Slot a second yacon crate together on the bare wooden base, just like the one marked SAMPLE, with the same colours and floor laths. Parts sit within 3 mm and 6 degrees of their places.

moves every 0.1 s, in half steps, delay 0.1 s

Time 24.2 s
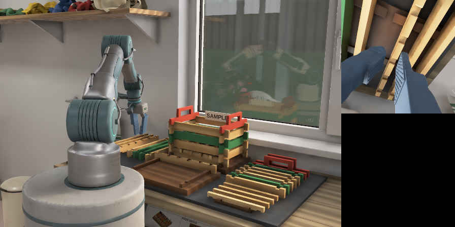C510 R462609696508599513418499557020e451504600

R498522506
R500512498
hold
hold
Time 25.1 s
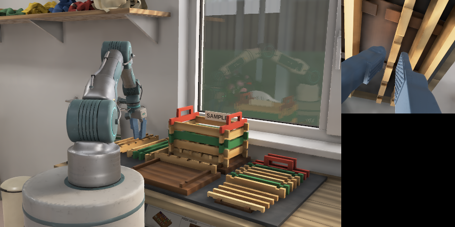C510 R462616697509599513421499562020e450510603

R502536496
R502518494
hold
R500498496
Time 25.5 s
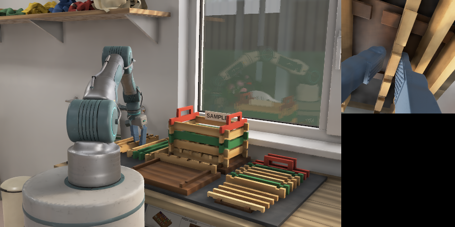C510 R462624697509599513421499562020e451514604

hold
R500496498500502500480
hold
hold
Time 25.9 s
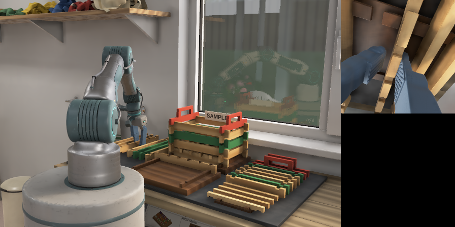C510 R463624697509599513422499562019e451514604

hold
hold
hold
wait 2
R500462496
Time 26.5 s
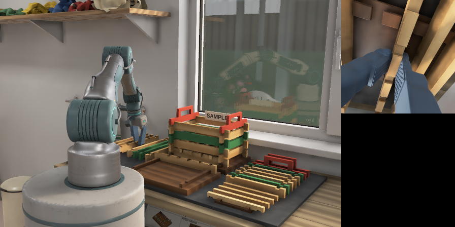C510 R462624697509599513422499562011e451514604

R500426494
R499400476502508500500
R500402452500518500500
R501404436498526500500
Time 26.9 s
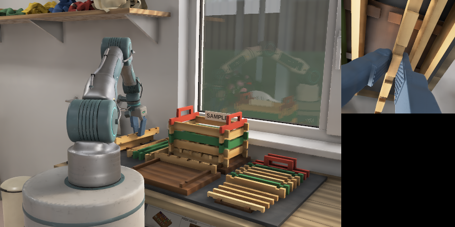C510 R463607693510599514426498567011e450501598

R501408428498530500500
R502414422498534500500
R502418416498538500500
R504424412498540500500
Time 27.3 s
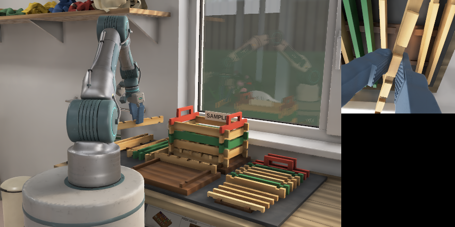C510 R463592680513599511441498580011e450488588

R504428408496540500500
R509436402496538500500
R511444398498534500500
R515456395498534500500
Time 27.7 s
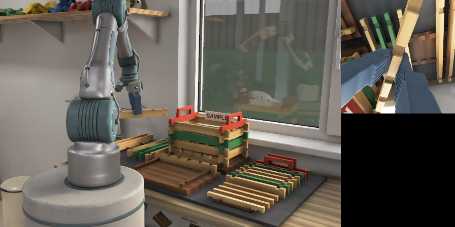C510 R465578661515599507465499594011e449473573

R519468391498536500500
R525490389496538500500
R529506389496538500500
R531522391498538500500
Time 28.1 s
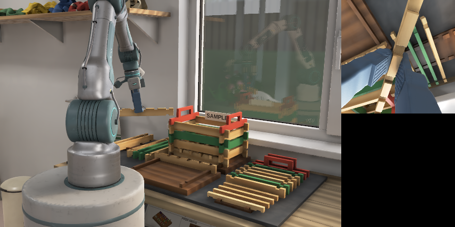C510 R469574640516599502490499599011e450463557

R533530393498540500500
R533538397498540500500
R533542401498538498500
R533548403498538498500
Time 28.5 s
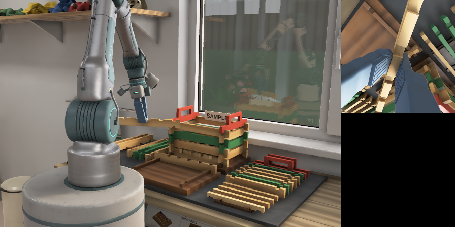C510 R477582616516599497521500598011e452458545

R532552405498538500500
R534558409498536500500
R534562411498534500500
R532564415498532498500
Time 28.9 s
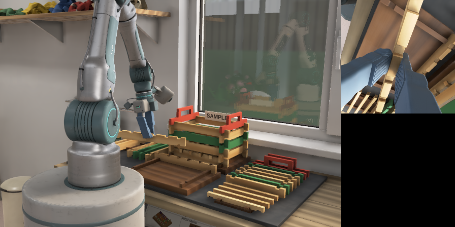C510 R484594598514599492546501589011e456458544

R530566417498528498500
R528568425500522498500
R523566437500518500500
R514550461
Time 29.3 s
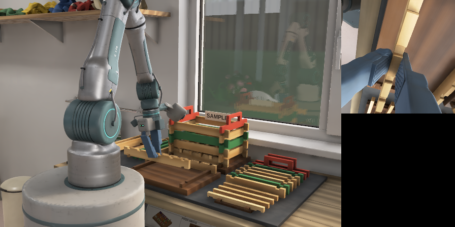C510 R490609583512599490561501579011e463461549

R505532484
R500514498500500498500
hold
hold
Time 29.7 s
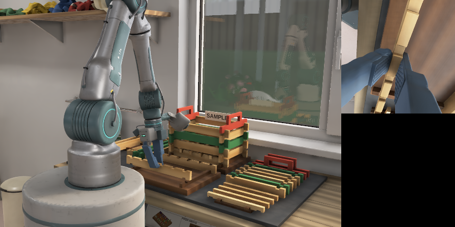C510 R490613581513599489562501578011e465463553

hold
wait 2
R500498500
hold
hold
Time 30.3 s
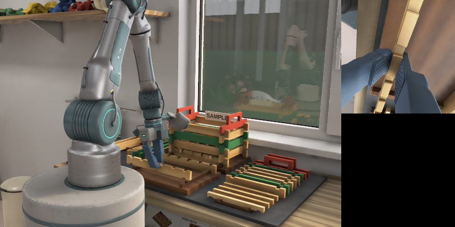C510 R491613581513599489562501578011e465463553

hold
R500502496
R500506494502500498500
R500508494
R498508496
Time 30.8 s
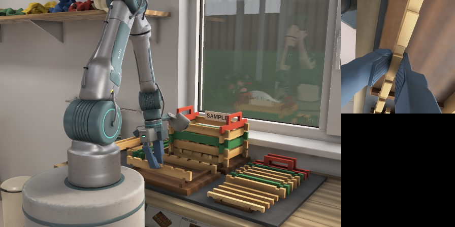C510 R491614581513599490562500578011e466463554

R498514496
R500518498
R500516498
R500512498
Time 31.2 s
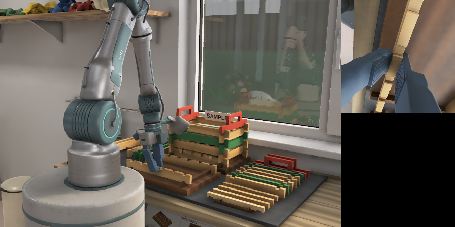C510 R491617581513599490562500578011e467465556

R498506496
hold
hold
hold
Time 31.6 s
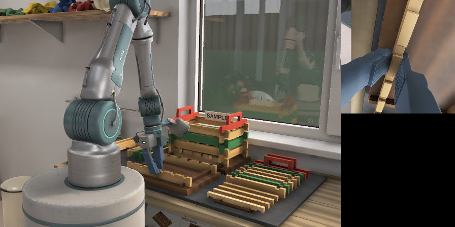C510 R491619581514599490562499579011e468466558

R500498500500500500510
R502498500500500500509
R502498500
hold
hold
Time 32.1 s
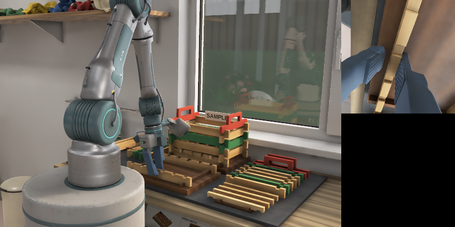C510 R491619581513599490562500579021e468466558

hold
hold
hold
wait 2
R500466498
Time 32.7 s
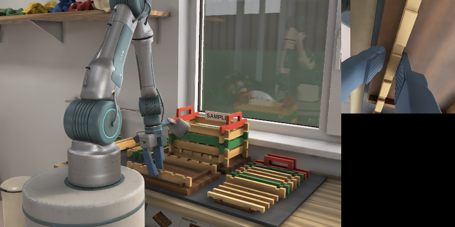C510 R491619581513599490562500579020e468466558

R502438494
R519430481
R540444464502500502500
R560458451502500504500
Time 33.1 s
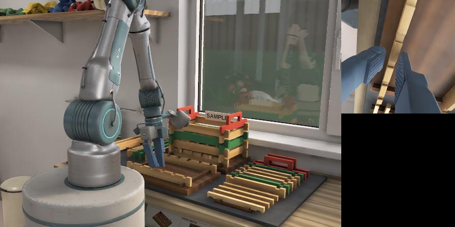C510 R493609579513599490562499579020e465459545

R571468443502500506500
R577480436502500504500
R583488432504500504500
R585496430504500504500
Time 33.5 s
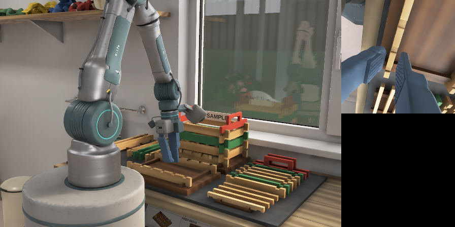C510 R508603568509599493562500579020e470458535

R587502430504500504500
R585510430502500502500
R585514430502500502500
R585518432502500504500
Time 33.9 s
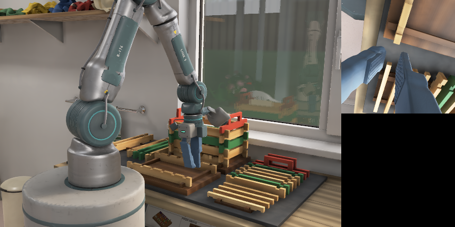C510 R526604554505600496562500579020e480460530

R585522432502500504500
R581528434502500504500
R579530438502500502500
R569532445502502502500
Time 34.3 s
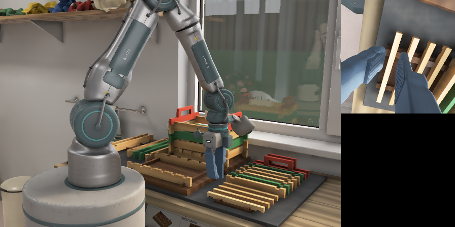C510 R544610540501600499562500579020e495466525

R554532454
R531532473500500500500
R510526490
R498514500
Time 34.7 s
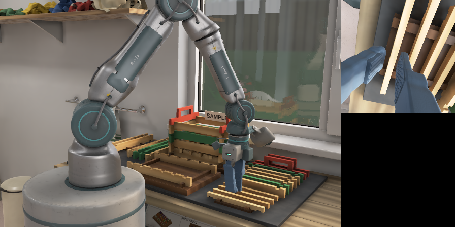C510 R554616533499600501562500578020e504471522

R496504502
hold
hold
hold
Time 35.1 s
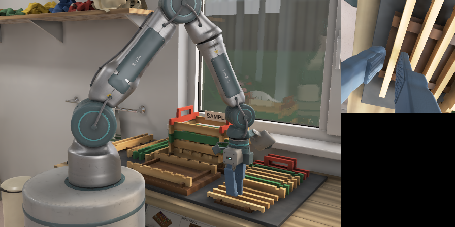C510 R553618533500600500562500579020e505472523

hold
R496498502
R496498504
hold
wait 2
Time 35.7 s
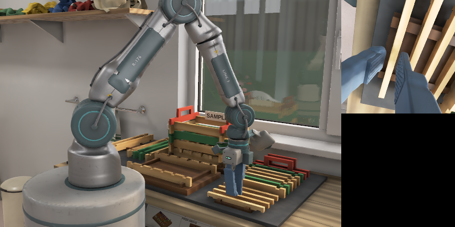C510 R553618533500600500562500579020e505472523

R498508500
R498522500502500500500
R498530502
R500528500
R496522498
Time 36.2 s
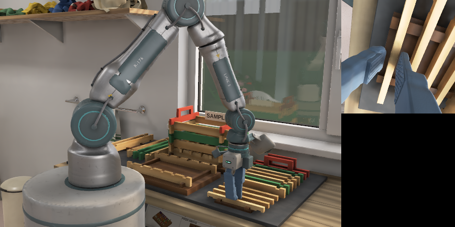C510 R553623533499600501562500578020e509475524

R494514496
hold
hold
hold
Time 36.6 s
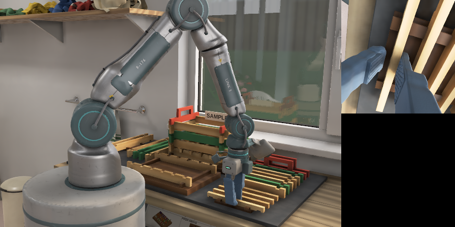C510 R553625533500600501562499579020e510476524

R498500500500500500480
hold
hold
hold
hold
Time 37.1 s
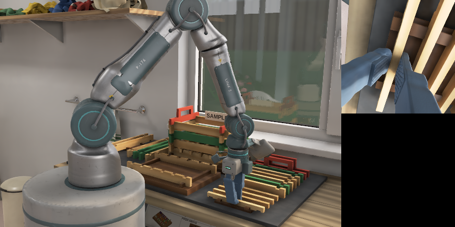C510 R553625533500600501562499579011e510476524

hold
hold
hold
R498478500
R494458502500498500500
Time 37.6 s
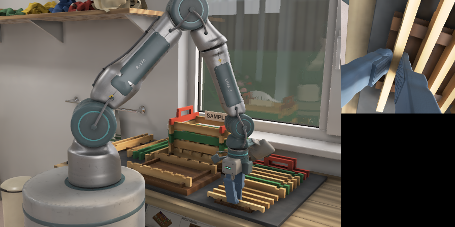C510 R553624533500600501562500579010e509475523

R483444515500488500500
R471448531500478500500
R462452544500470500500
R454456552500464500500
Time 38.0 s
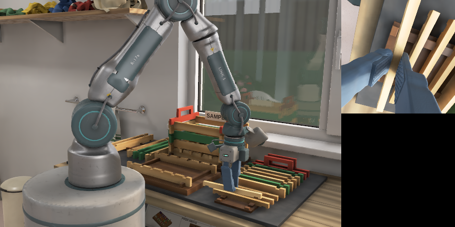C510 R548614538500600501551499586010e499468525

R447462560500462500500
R443466563500462500500
R441472565500462502500
R441474567500460502500
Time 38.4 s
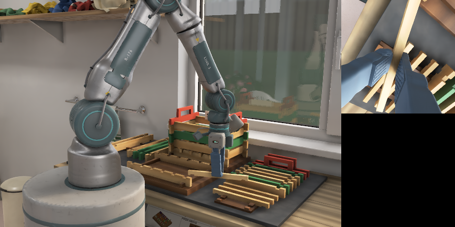C510 R537607551501600500525500597010e488463529

R441480567502460502500
R443482565502462502500
R443488563502462502500
R443488565502462502500
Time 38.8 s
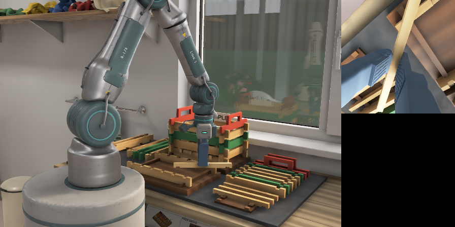C510 R526604564500600500497500600010e480461534

R441490565502460500500
R441492565502460500500
R441494567502462502500
R441496569500462502500
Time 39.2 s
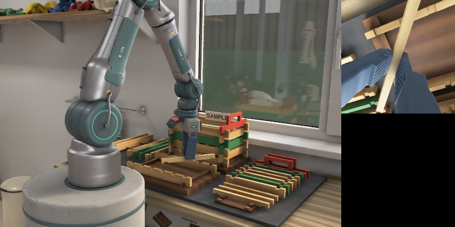C510 R514602578500600500469500595010e474460539

R439498571500462502500
R437500573502462502500
R435502573502462502500
R435506573502462502500
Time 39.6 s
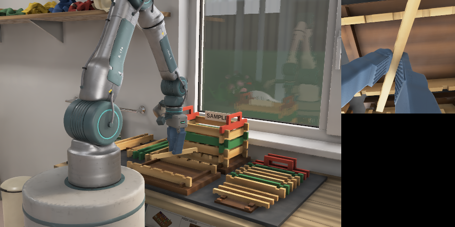C510 R503602591500600499447501585010e470461544

R437510571502462502500
R441514567502464502500
R449516558502470502500
R458520546502478502500
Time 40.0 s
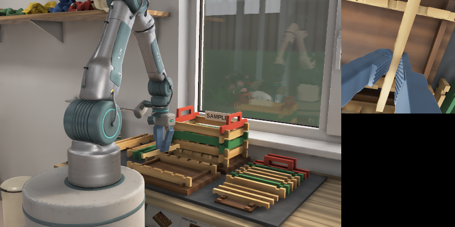C510 R489605606500600499425501567010e465464555

R475524527502486502500
R492524510
R500514500
R500504496
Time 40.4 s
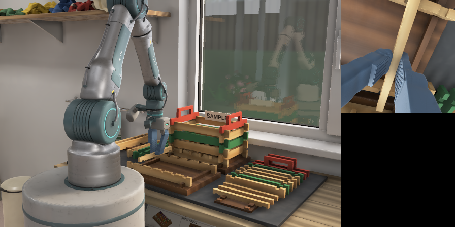C510 R486610610499600500421500562010e465467560

hold
hold
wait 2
R500498496
R502498496
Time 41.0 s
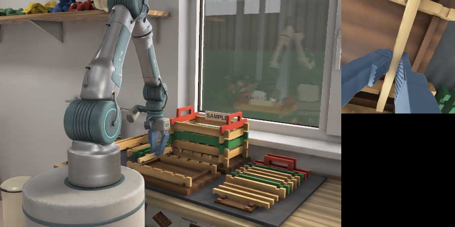C510 R486610610499600500421500562010e465467560

hold
hold
hold
R500506496
R500514496
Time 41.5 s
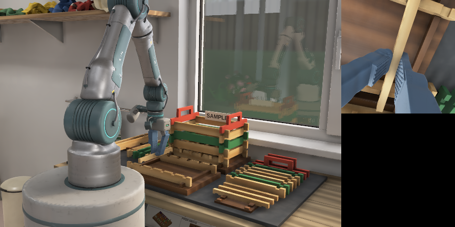C510 R486610610499600500421500562010e466467560

R500520496
R500518498
R498514498
R498510498
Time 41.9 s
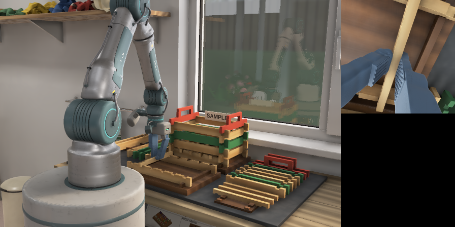C510 R486615610499600499421500562010e467469564

R500506498
hold
hold
R498498498500500500510
R498498500
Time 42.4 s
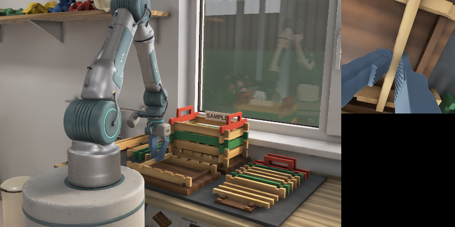C510 R486616610499600500421500562010e467470564

hold
R498496498
hold
hold
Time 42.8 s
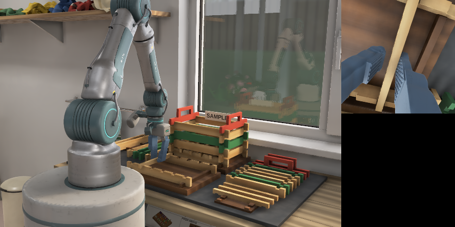C510 R486616610499600500421500562021e467470564

hold
hold
R500478498
R502460496
R509454488500508500500
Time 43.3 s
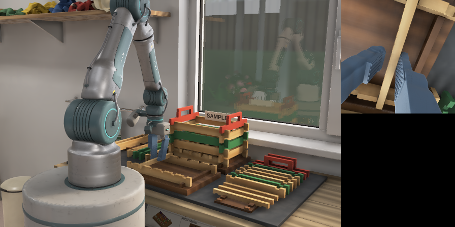C510 R486612610499600500421500562021e466468561

R519462475500514500500
R532470465500522500500
R542474456500528500500
R549480446500532500500
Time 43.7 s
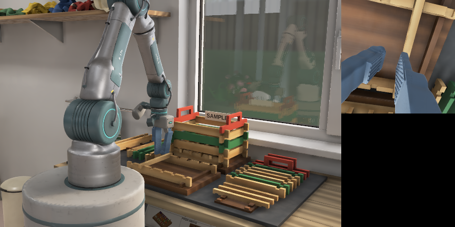C510 R492606604499600500431499573021e467464554

R555482440500536500500
R561486435498538500500
R567490431498538500500
R571496427498538498500
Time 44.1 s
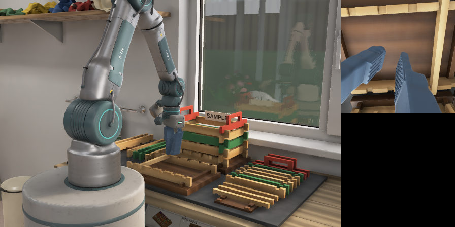C510 R505603591498600500453499588021e472462546

R574498423500538498500
R574500421500538498500
R576502419498540498500
R578506420498540498500
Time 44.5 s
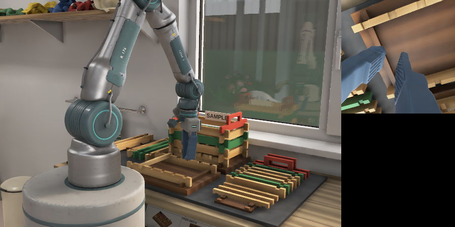C510 R520603576498600501479499598021e478461539

R578508422498538498500
R578510424498538498500
R575512427498538498500
R573514431498540498500
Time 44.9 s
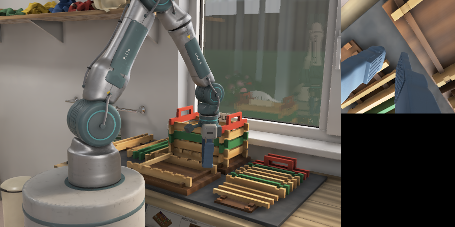C510 R536606560499600501507499600021e488464533

R569516435498540498500
R565516439498540498500
R559518445498538498500
R552520450498538498500
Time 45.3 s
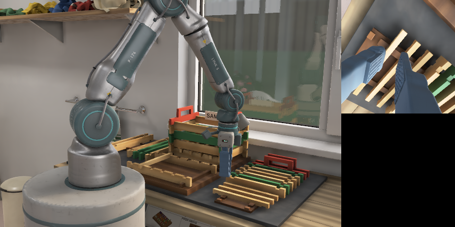C510 R549609549499600501532499595021e495467530

R546522458498538498500
R538522468498538498500
R527522475500536498500
R513522487500524498500
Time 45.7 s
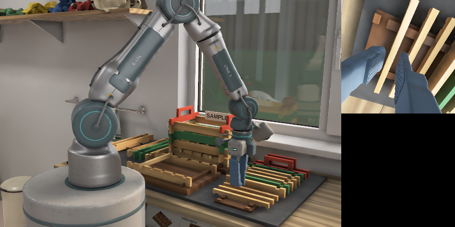C510 R558614541499600501559500581021e505472526

R502522494
R498512502
R498504502
hold
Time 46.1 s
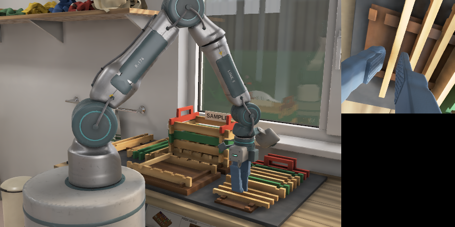C510 R559618540500600501562499578021e507474526

R498498500
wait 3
R496496502
hold
hold
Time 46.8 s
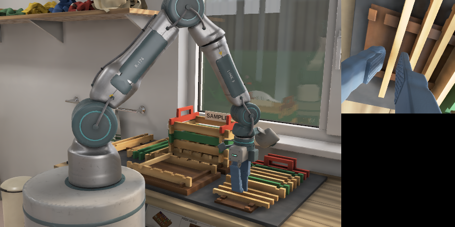C510 R559618540500600501562499579021e507474526

hold
R498512502
R498526502
R498532502
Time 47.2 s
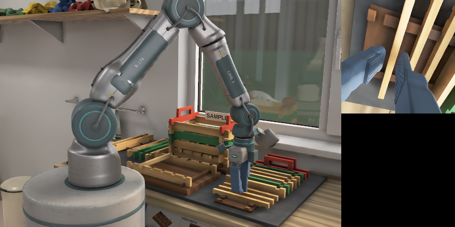C510 R559620540500600501562499579021e509475527

R498528500
R496522498500500500500
R494512496
R496504498
